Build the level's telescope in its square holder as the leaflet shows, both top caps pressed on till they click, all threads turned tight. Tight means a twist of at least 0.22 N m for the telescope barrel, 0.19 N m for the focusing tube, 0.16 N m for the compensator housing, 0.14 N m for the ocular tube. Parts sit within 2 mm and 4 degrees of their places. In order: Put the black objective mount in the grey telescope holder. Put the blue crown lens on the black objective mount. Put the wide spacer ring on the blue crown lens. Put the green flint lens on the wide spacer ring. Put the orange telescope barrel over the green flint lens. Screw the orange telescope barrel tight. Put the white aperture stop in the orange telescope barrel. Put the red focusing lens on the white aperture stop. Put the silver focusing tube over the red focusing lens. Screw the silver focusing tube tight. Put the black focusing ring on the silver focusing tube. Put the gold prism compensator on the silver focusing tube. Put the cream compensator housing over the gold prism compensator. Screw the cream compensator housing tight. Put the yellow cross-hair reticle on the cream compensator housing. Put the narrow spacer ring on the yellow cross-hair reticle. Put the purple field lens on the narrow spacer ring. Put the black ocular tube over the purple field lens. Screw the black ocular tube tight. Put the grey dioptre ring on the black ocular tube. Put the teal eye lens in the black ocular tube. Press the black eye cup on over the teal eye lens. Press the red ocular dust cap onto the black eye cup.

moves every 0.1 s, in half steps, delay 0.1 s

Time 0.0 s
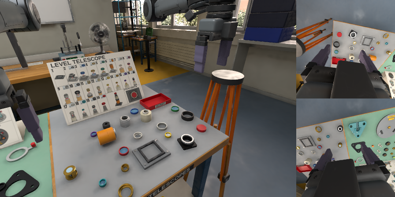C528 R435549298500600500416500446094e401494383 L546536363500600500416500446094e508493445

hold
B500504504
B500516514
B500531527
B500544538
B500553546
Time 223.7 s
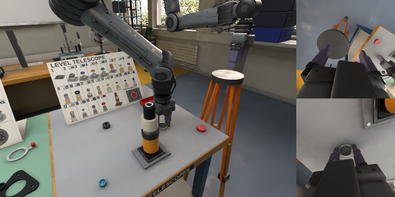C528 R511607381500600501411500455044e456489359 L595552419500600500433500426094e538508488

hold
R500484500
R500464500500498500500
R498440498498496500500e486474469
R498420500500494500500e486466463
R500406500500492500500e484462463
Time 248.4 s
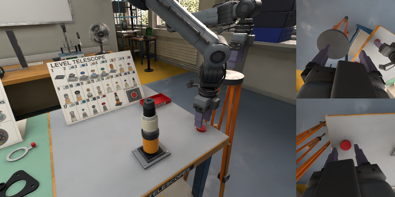C528 R552600376500600500425500434054e496481382 L595552419500600500433500426094e538508488

hold
hold
hold
hold
Re496508504
Re488514503
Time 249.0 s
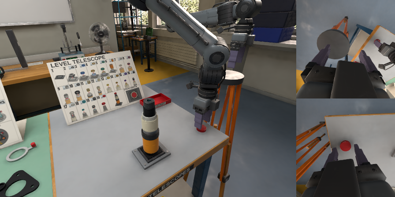C528 R552600376500600500425500434054e496482382 L595552419500600500433500426094e538508488

Re486516499
Re482516497
Re480520497
Re480518499
Re478520501
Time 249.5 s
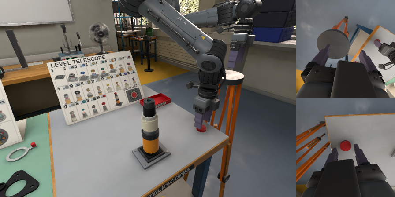C528 R552600376500600500425500434054e491486382 L595552419500600500433500426094e538508488

Re478522503
Re476522504
R500500500500500500500e475524508
Re475524512
Re475524514
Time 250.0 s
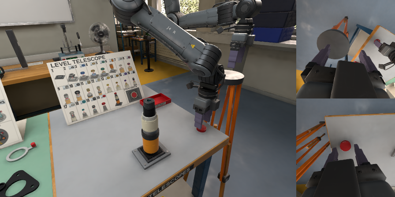C528 R552600376500600500425500434054e486491383 L595552419500600500433500426094e538508488

Re477524517
Re479522521
R502504500e487516519
R500514500e501504512
R500522500e515494509
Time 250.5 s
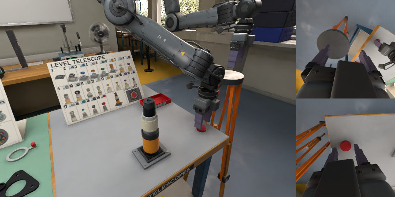C528 R552602376500600500425500434054e480496388 L595552419500600500433500426094e538508488

R502524500e526488508
R502522502e526488508
R500516500e520490507
R500510500e514494505
hold
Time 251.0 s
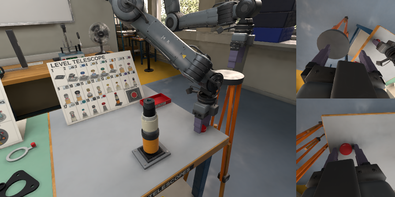C528 R552607376500600500425500434054e486493390 L595552419500600500433500426094e538508488

hold
hold
R500500500500500500475
hold
hold
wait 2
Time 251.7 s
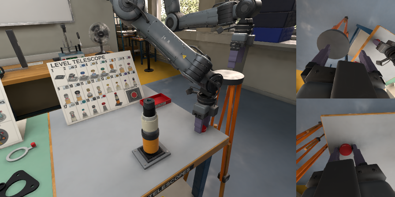C528 R552607376500600500425500434039e486493390 L595552419500600500433500426094e538508488

hold
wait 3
Re516488497
Re526478494
Re528478498
Re530478502
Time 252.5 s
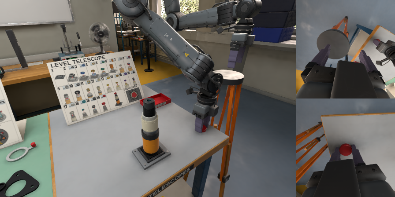C528 R552607376500600500425500434039e489491389 L595552419500600500433500426094e538508488

Re534476506
R502494498
R502480500
R498460498
R490440497
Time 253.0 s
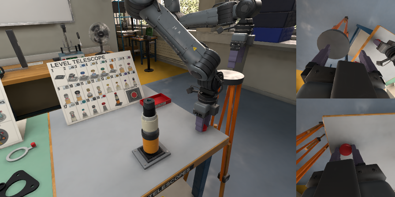C528 R552604376500600500425500434039e489489384 L595552419500600500433500426094e538508488

R484422495
R475412488
R463408478e441502448
R450414469e443498452
R444420464e445496458
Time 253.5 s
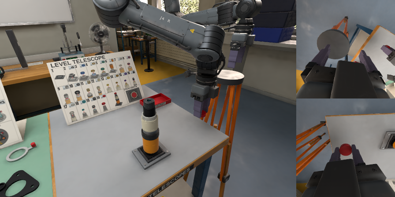C528 R545581373501600499425500433039e471491369 L595552419500600500433500426094e538508488

R438428462e445486450
R435434458e446462430
R431436456e447436412
R427436457e445422412
R424436459e441424426
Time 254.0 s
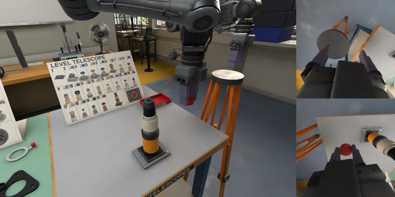C528 R527563362500600499425500433039e455479349 L595552419500600500433500426094e538508488

R426438459e438428440
R429438457e437424448
R431442458e437420456
R432450460e438424466
R440466466e445436476
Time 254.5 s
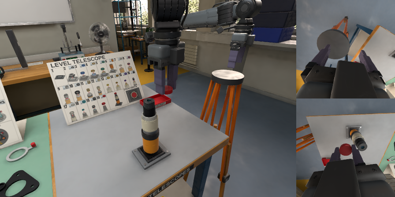C528 R507546351500600500425500434039e437459336 L595552419500600500433500426094e538508488

R454492473e461458487
R469512482e476476494
R487520491500500500500
R496518496
R500510500
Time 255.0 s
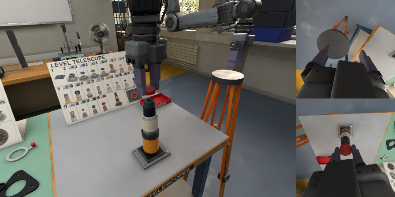C528 R498547346500600500425500434039e431453334 L595552419500600500433500426094e538508488

hold
hold
R502512500
R502522502
R500522502
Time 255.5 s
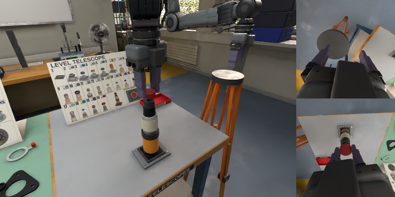C528 R498549346500600500425500434039e431454335 L595552419500600500433500426094e538508488

R500516500
R500514498
R500512500
R500510500
R500510500
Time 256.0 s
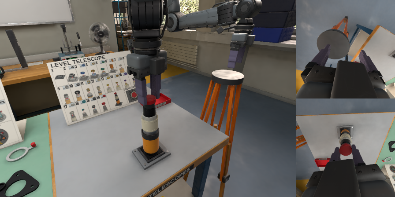C528 R498553346500600500425500434039e432456335 L595552419500600500433500426094e538508488

hold
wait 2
R500506500
R500510500
R500512500
R500514502
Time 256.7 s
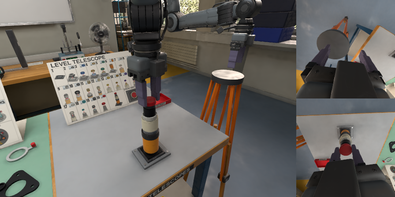C528 R498554346500600500425500434039e432456335 L595552419500600500433500426094e538508488

hold
R498514502
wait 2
R500508502
R500502502500500500511
R500502500
hold
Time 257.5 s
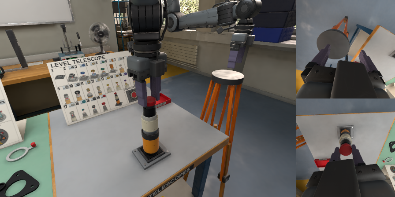C528 R498554346500600500425500434044e432456335 L595552419500600500433500426094e538508488

hold
R500496500
R500486500
R500470500500500500507
R500446502
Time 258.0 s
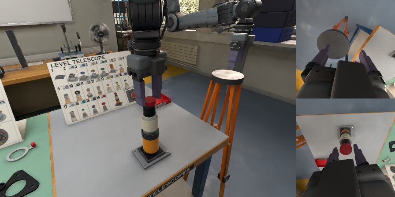C528 R498551346500600500425500434057e431455335 L595552419500600500433500426094e538508488

R499428510500500500503e497456486
R494426530e503446484
R491436552e507444484
R486458563e515454489
R488476561e519464491
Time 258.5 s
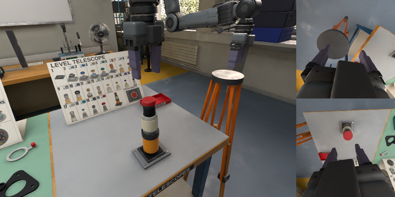C528 R497535354500600500425500434060e431445332 L595552419500600500433500426094e538508488

R491486548e518478495
R494492530e512486497
R497496514
hold
hold
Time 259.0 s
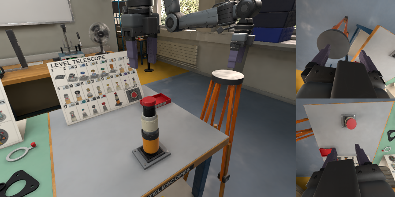C528 R495532363500600500425500434060e434439331 L595552419500600500433500426094e538508488

hold
hold
hold
hold
hold
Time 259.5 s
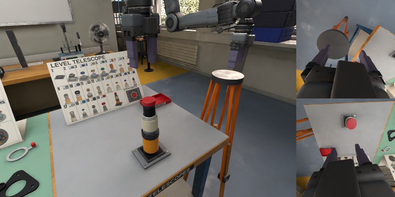C528 R495532363500600500425500434060e435439331 L595552419500600500433500426094e538508488

hold
hold
hold
hold
hold
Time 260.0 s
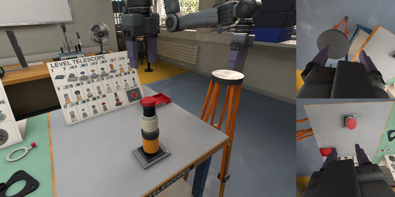C528 R495532363500600500425500434060e435439331 L595552419500600500433500426094e538508488

done
